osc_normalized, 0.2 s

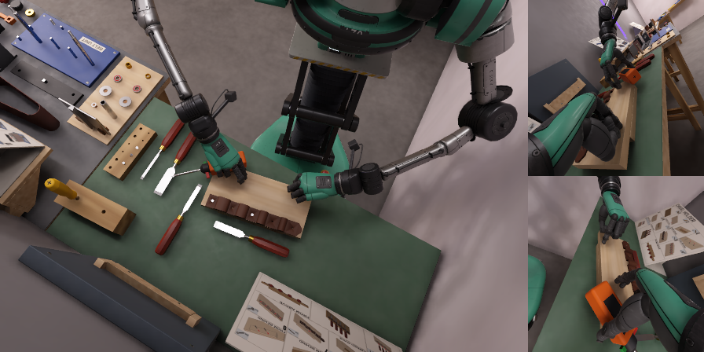R 379 -228 888, 0 -1 -100, 56 83 -1, 93, tips 16 -8 124, 23 101 126, 5 99 127, -9 39 70, -20 36 66. L 395 -31 867, 12 -40 -91, -23 88 -42, 0, tips 21 -44 81, 17 -48 125, 6 -44 74, -10 -40 66, -22 -39 60. Base. Camera 679 -84 1732, -33 -5 -94, -25 97 4

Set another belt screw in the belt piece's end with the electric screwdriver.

[0.000, 0.000, 0.000, 0.000, 0.000, 0.000, -1.00, -0.001, -0.019, -0.006, 0.000, 0.000, 0.000, 0.006, 0.033, -0.011, 0.001, -0.010, -0.005, -0.004, 0.006, -0.011, 0.000, 0.000, 0.000, 0.000, 0.000, 0.000, 1.00, 0.000, 0.000, 0.000, 0.000, 0.000, 0.000, 0.000, 0.000, 0.000, 0.000, 0.000, 0.000, 0.000, 0.000, 0.000, 0.000, 0.000, 0.000]
